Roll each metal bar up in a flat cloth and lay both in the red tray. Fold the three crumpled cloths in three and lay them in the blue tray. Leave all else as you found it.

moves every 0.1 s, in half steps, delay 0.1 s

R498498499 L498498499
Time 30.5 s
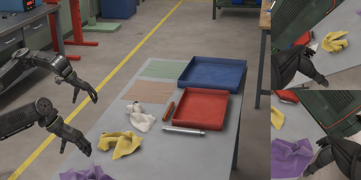C525 R437687528500600500600500494081t513490603i518589604m503590605r489590602l476588586e366640470 L431693637500600500400500506081t513510603i518411604m503410605r489410602l476412586e352657690

R498494499 L498492499
R498480499e502482501 L498480499e503480499
R496462498e502464501 L498460499e503462499
R496444498e502448501 L496444498e503446499
R496436498e502442501 L496434498e503440499
R498436499e501440503 L496436498e503438499
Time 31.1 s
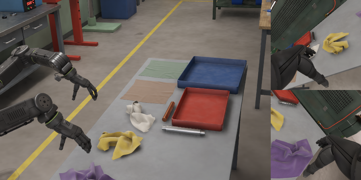C525 R437682528500600500600500494081t513490603i518589604m503590605r489590602l476588586e366635470 L431688637500600500400500506081t513510603i518411604m503410605r489410602l476412586e352653690

R498444499e502444501 L498446499e503442499
R498464499e502458501 L498464499e503456499
hold
hold
hold
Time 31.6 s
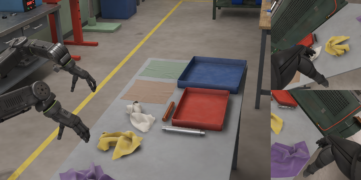C525 R437673528500600500600500494081t513490603i518589604m503590605r489590602l476588586e366625470 L431678637500600500400500506081t513510603i518411604m503410605r489410602l476412586e352643690

hold
B501502499
B502506497
B504513493
R499498502 B507520490
B509527487
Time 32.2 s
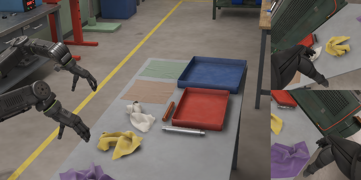C525 R437672529500600500600500493081t513490603i518589604m503590605r489590602l476588586e366625472 L432678638500600500400500507081t513510603i518411604m503410605r489410602l476412586e354642692

B511533483
B514538480
B516543477
B517549475
B519554473
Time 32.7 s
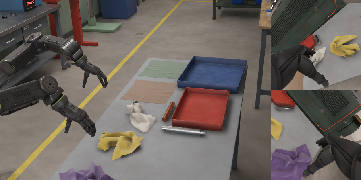C525 R442672538500600500599500486081t513490603i518589604m503590605r489590602l476588586e367625485 L444678647500600500401500514081t513510603i518411604m503410605r489410602l476412586e370642706

B521557471
B522560469
B523564467
B524566465
B525568465
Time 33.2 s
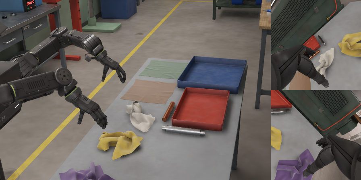C525 R452672552500600500597500475081t513490603i518589604m503590605r489590602l476588586e371625509 L466678661500600500403500525081t513510603i518411604m503410605r489410602l476412586e398642727

B525569465
B525569464
B526569464
B525568465
B524567466
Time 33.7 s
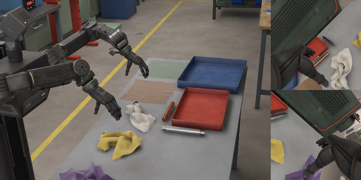C525 R465672568500600500593500463081t513490603i518589604m503590605r489590602l476588586e379625535 L494678674500600500407500537081t513510603i518411604m503410605r489410602l476412586e435642748

B524564467
B523561468
B521558470
B519555472
B518550474
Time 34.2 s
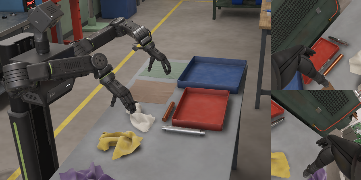C525 R480672580500600500588500452081t513490603i518589604m503590605r489590602l476588586e390625558 L521678682500600500412500548081t513510603i518411604m503410605r489410602l476412586e471642763

B516545476
B514540479
B512534483
B510528486
B507521489
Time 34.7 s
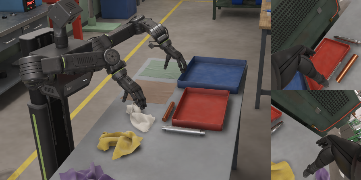C525 R490672588500600500583500445081t513490603i518589604m503590605r489590602l476588586e399625573 L539678686500600500417500555081t513510603i518411604m503410605r489410602l476412586e497642771

B505515492
B503508496
hold
hold
hold
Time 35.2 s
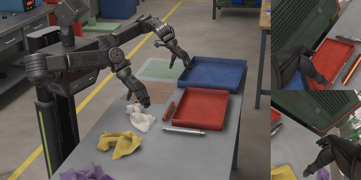C525 R493672590500600500582500443081t513490603i518589604m503590605r489590602l476588586e402625577 L545678686500600500418500557081t513510603i518411604m503410605r489410602l476412586e505642773

hold
hold
L497510471500514500500t500497501i500502501m500501500r500502500l500501501
L496518439500526500500t500486503i500507502m500504500r500505500l500503502
L496528418500536500500t500496501i500504501r500504500
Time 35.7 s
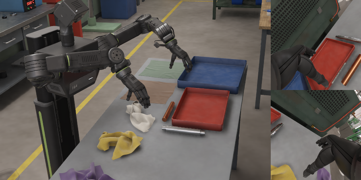C525 R493672590500600500582500443081t513490603i518589604m503590605r489590602l476588586e402625577 L545678686500600500419500559081t513510603i518411604m503411605r489410602l476412586e505642772

L497530411500540500500t500487503i500507502m500506501r500505500l500504502
L496532413498542499500t500502499i500500499m500502500r500502500l500501500
L495532415498542499500t500496500i500502500r500504500l500503502
L496532420498542499500t500484500i500508501m500504500e527496433
L495532421498542499500t500501499i500502500m500504500r500505500l501500500e525500432
